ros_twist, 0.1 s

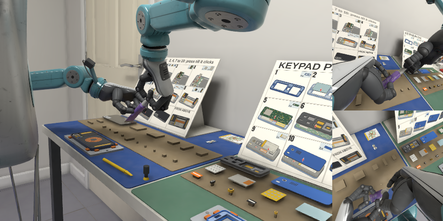R 430 -1 137, -9 73 -68, 39 -60 -70, 7, tips 17 31 106, 18 63 108, 6 43 74. L 429 33 100, 1 -84 -54, -100 -1 0, 8, tips 18 -30 108, 18 -61 108, 6 -45 63. Base. Camera 33 -585 252, 62 77 -19, 78 -62 4

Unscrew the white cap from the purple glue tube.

right_twist: {linear: {x: -0.011, y: 0.042, z: -0.031}, angular: {x: 0.06, y: 0.01, z: -0.02}}
right_gripper: {position: 0.008}
right_thumb: {thumb_x: 0.000, thumb_y: 0.000, thumb_z: 0.000}
right_index: {index_x: 0.000, index_y: 0.000, index_z: 0.000}
right_middle: {middle_x: 0.000, middle_y: 0.000, middle_z: 0.000}
left_twist: {linear: {x: 0.000, y: 0.000, z: 0.000}, angular: {x: 0.00, y: 0.00, z: 0.00}}
left_gripper: {position: 0.000}
left_thumb: {thumb_x: 0.000, thumb_y: 0.000, thumb_z: 0.000}
left_index: {index_x: 0.000, index_y: 0.000, index_z: 0.000}
left_middle: {middle_x: 0.000, middle_y: 0.000, middle_z: 0.000}
cmd_vel: {linear: {x: 0.000, y: 0.000}, angular: {z: 0.00}}
